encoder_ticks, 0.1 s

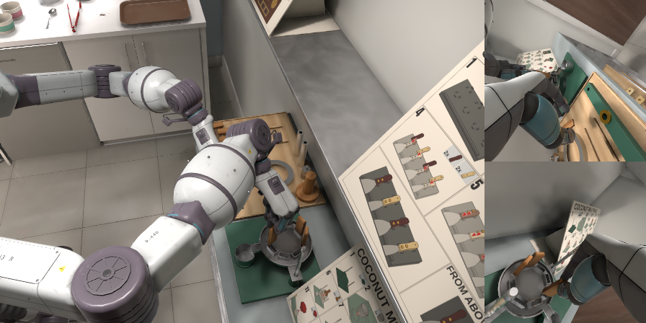R joints 127 31 -100 85 62 -110 110, 842 -230 178, -9 -14 -99, 42 -90 9, 0, tips 21 42 153, 25 67 155, 9 55 79. L joints 84 39 -51 109 66 -63 -45, 775 46 126, 56 0 -83, 0 100 0, 34, tips 21 -31 154, 30 -85 154, 6 -85 155. Torso joints 420. Base. Camera 633 -705 1027, 16 63 -76, 98 -22 2
3490,2406,911,3014,2758,796,3303,0,21,42,153,25,67,155,9,55,79,3008,2489,1467,3283,2799,1331,1531,34,21,-31,154,30,-85,154,6,-85,155,420,0,0,2048

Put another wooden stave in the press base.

3529,2359,833,2893,2820,825,3326,0,23,53,150,27,55,151,9,55,79,3064,2479,1475,3102,3013,1201,1455,34,21,-31,154,30,-85,154,6,-85,155,415,0,0,2048
